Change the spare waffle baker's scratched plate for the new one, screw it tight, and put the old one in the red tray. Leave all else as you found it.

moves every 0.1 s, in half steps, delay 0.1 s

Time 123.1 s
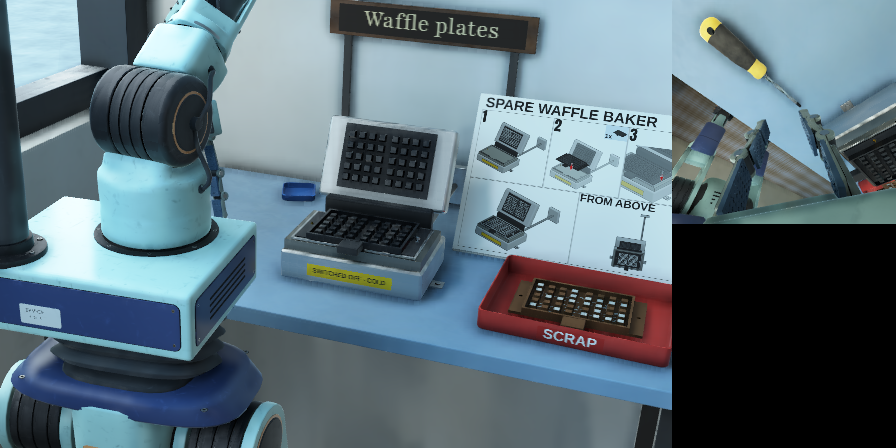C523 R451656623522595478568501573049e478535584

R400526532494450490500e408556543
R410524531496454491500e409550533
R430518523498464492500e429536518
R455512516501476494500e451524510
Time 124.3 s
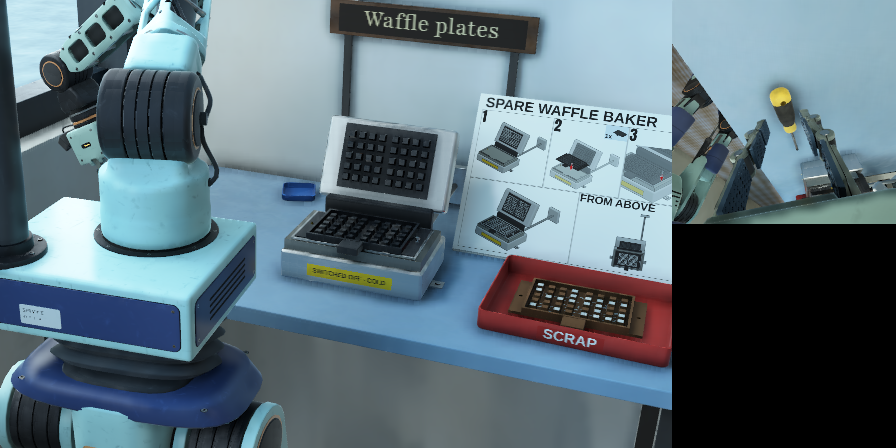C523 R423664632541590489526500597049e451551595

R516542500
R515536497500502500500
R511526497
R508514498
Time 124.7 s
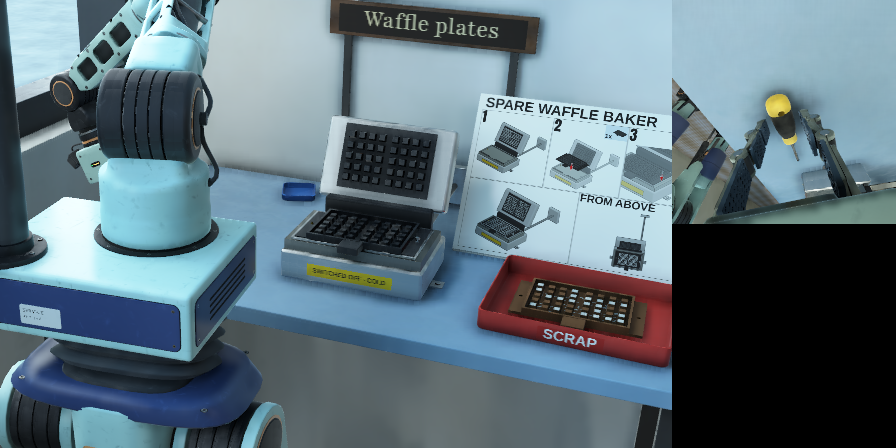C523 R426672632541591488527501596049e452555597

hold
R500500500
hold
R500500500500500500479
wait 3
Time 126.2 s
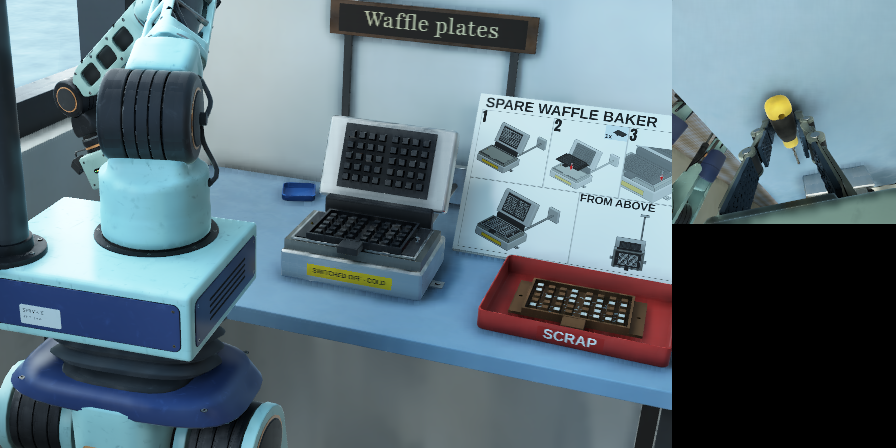C523 R427674632541591488527501596033e452556597

R492458511508506523504
R490430518512512536500e585434469
R489412521517516548500e612426454
R494406519519518556500e628428436
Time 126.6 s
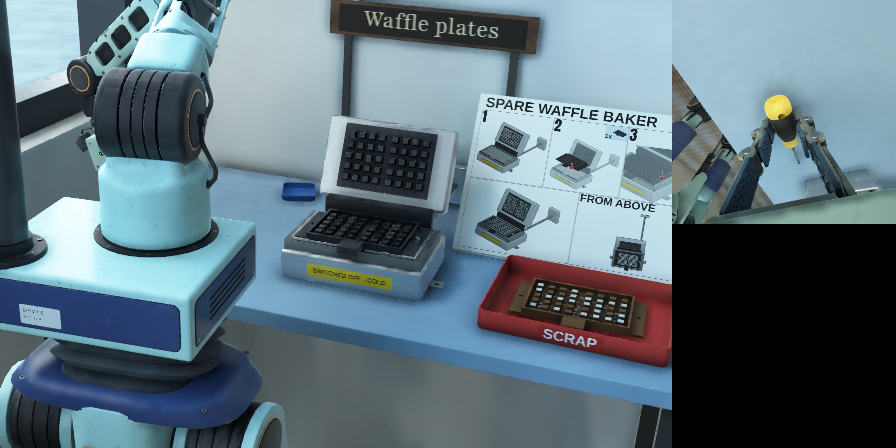C523 R425666634525597492531499595033e463547593

R499410515522518560500e633440422
R506420510525518559500e634456413
R511430504527518558500e630476407
R516442495529518559500e630496400
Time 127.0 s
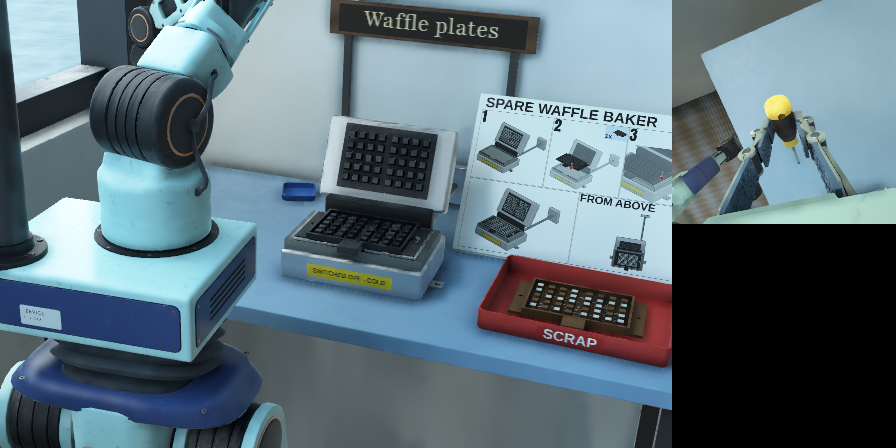C523 R425647637483598510544499590033e491533577

R521454486532518558500e626518398
R522468480535518558500e616538399
R522480473536518556500e606558405
R521496466539518553500e594580419
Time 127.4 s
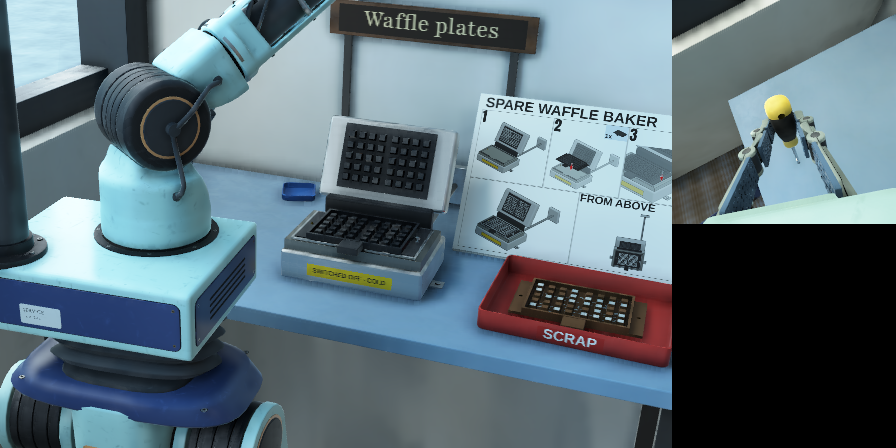C523 R430636635447577536556499583033e516535555

R517510461540518552500e591612429
R511522456540518552500e587654433
R510530457540518544500e562670445
R504530468528512529500e534626464
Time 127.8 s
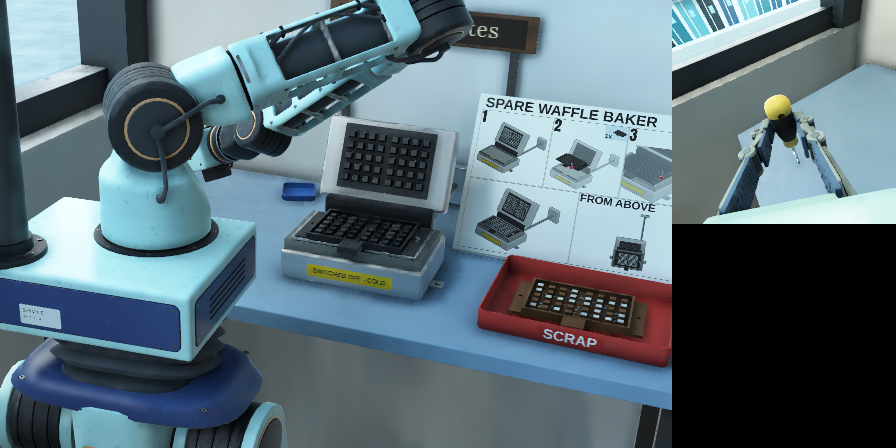C523 R434638626431536563567500574033e536559539

R500528484511504513500e511572483
R498518495503500504500e502530496
Re499506502
hold
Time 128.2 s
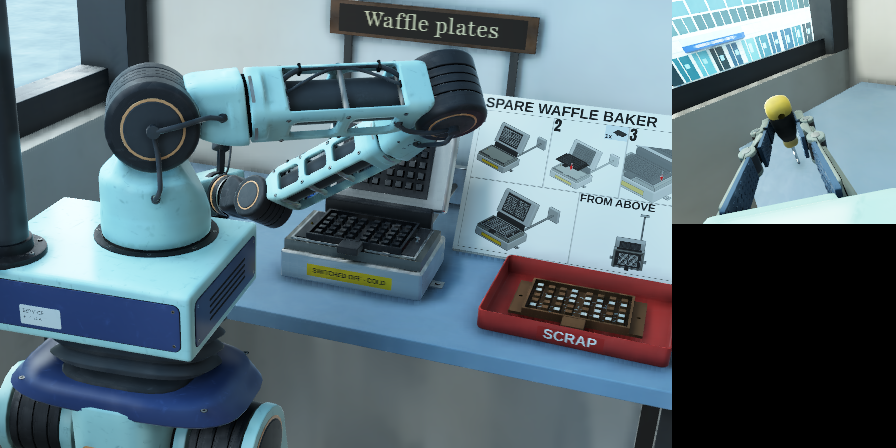C523 R434644621431517570571500570033e541579534

R502502501498500499500
R502502501496500498500
R501502503490500492500
R499502502484500484500
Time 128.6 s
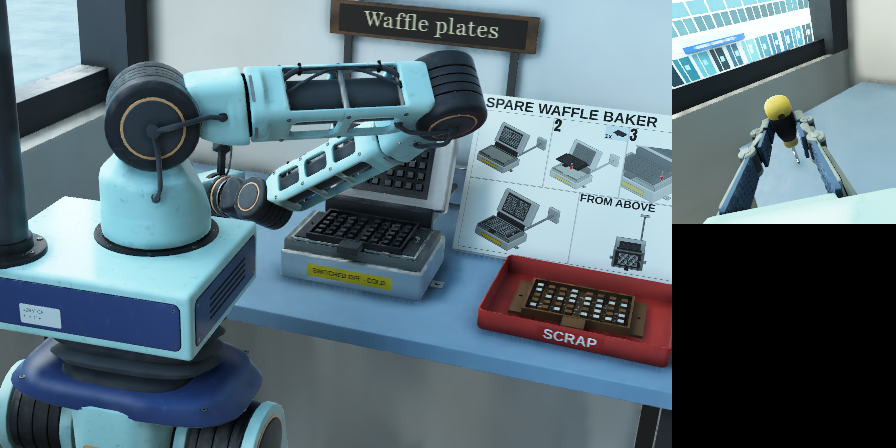C523 R434644621431517570571500570033e541578534

R500502500475500475500
R500502500471500470500
R499502502468500467500
R499502502468500467500
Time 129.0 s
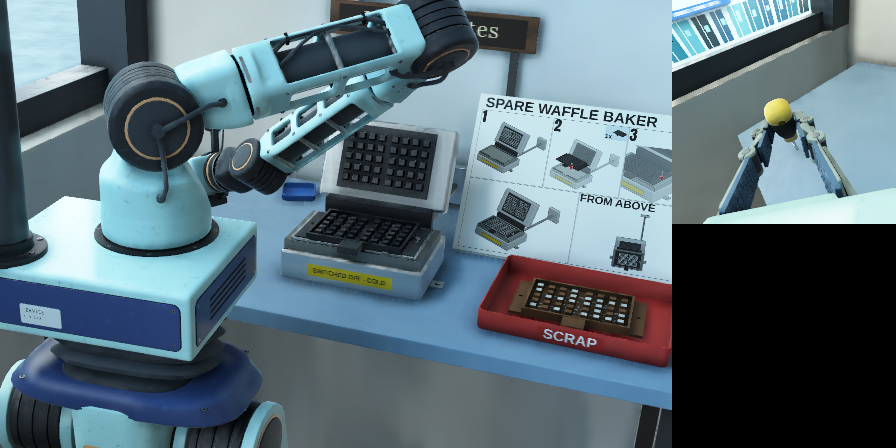C523 R434643621435539566571501570033e534556542

R498500504469500469500
R496500503469500469500
R497500501467500468504
R496500503467500468500
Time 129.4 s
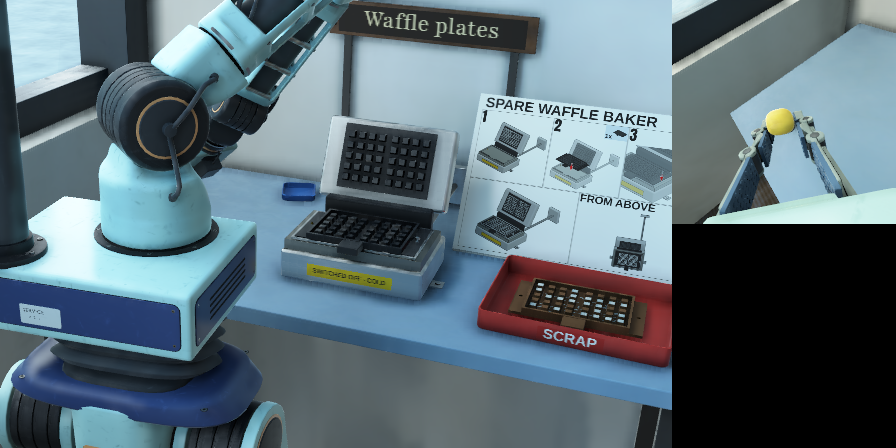C523 R434643622447566553571501570032e512526552

R496498503469500469500
R496498503469500469500
R496496503474500472500
R496498503480500478500
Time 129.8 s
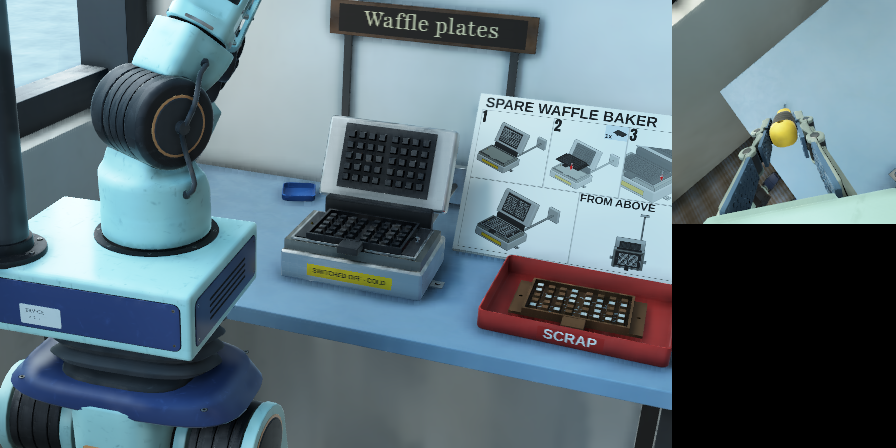C523 R433642623465587534571501570032e488511555

R500500500489500487500
hold
hold
hold
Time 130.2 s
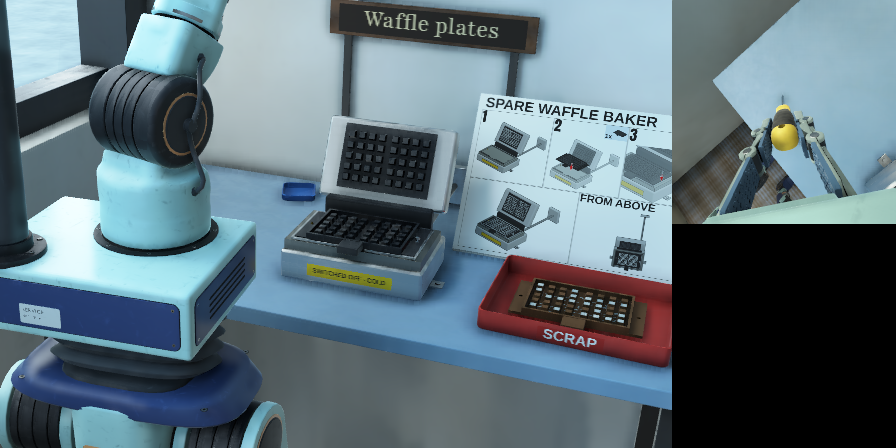C523 R433641623473593527572500570031e479508557

R502480501499498497490
R509458500499496497500
R536442497497486496500
R566436495496476495500
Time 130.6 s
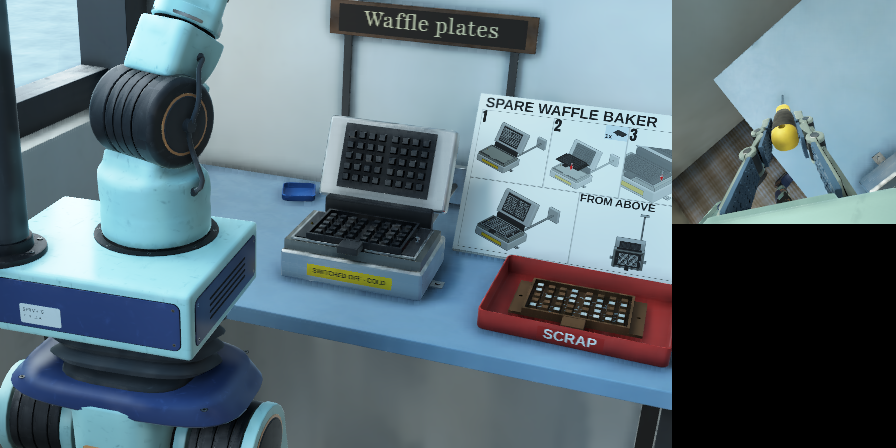C523 R433637623475593526571500571031e479506554

R592440493494466494500
R605448491493460492500
R609452491492458489500
R609452491492458489500
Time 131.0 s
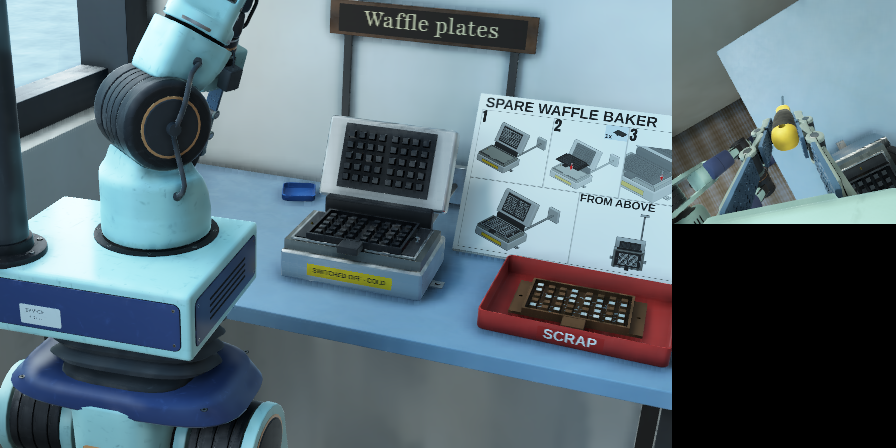C523 R452624621475596516552500585031e493506542

R609454491495460488500
R614456492496458486500
R617464491496458486500e534518480
R621470491499458486500e535520482
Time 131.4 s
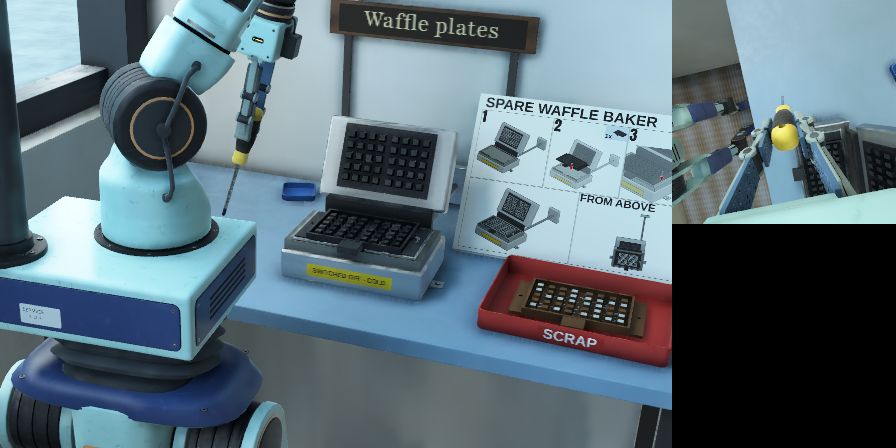C523 R476614619481598504523500597031e501509537

R622478489499458486500
R622484489500458487500
R622492489501458485500
R624498490503458486500
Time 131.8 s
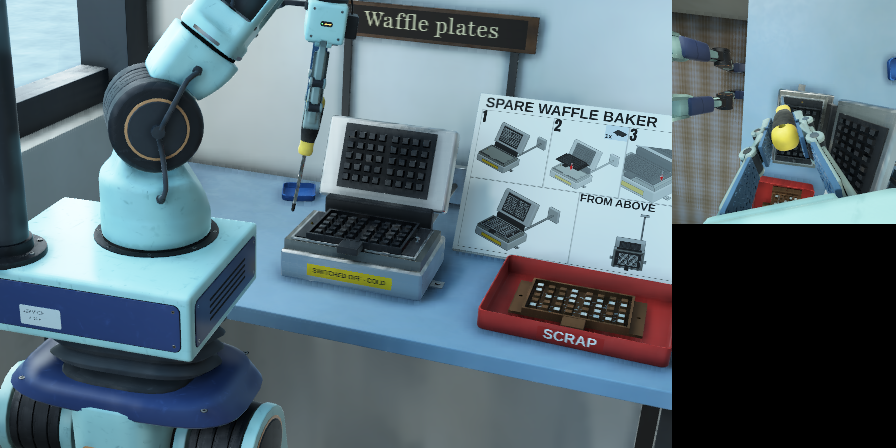C523 R502608616491600499492500600031e508513533

R624500490503458486500
R621502491505458487500e537526479
R614502492507460488500e534526475
R605506491507466488500e530524478
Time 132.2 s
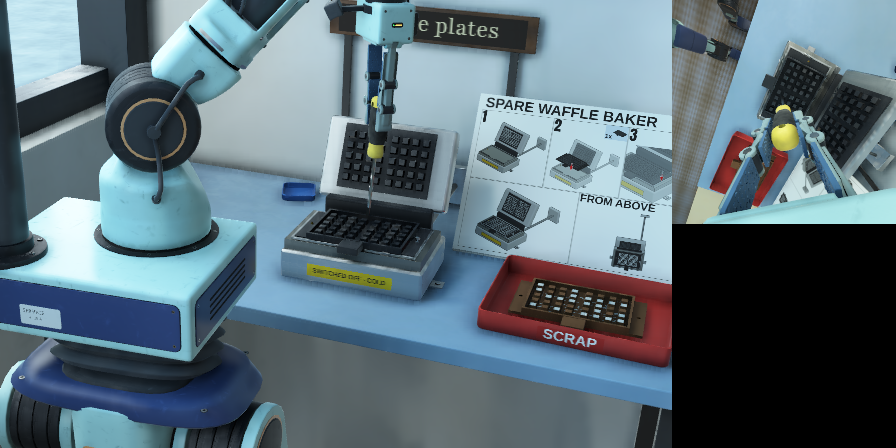C523 R529608614501600500461501592031e515518530

R566520495505478491500
R530532500503490495500
R508524502
hold
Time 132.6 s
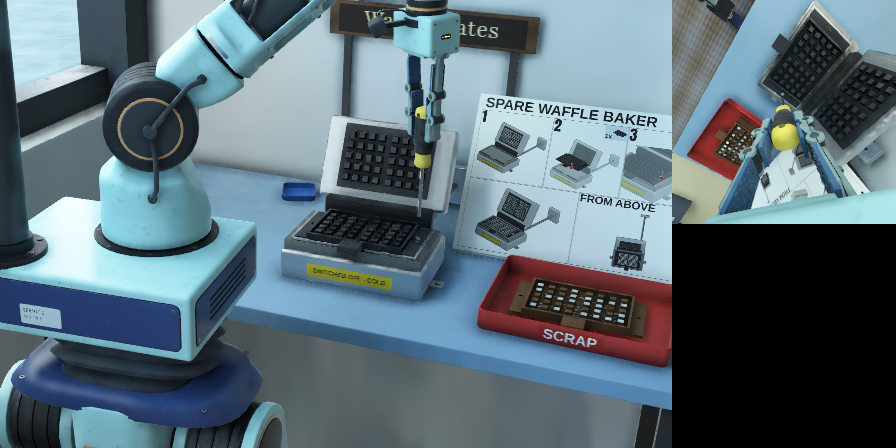C523 R545612613506600503445501583031e520523527

hold
hold
R499506497502500501500
R498510495
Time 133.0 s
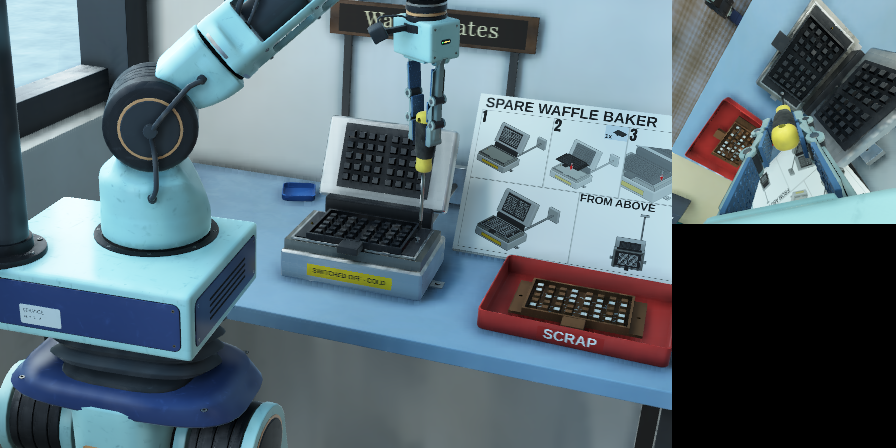C523 R545613613507600504445501583031e521523527

R497512494
R496512495
R499510497499500502500
R501508498
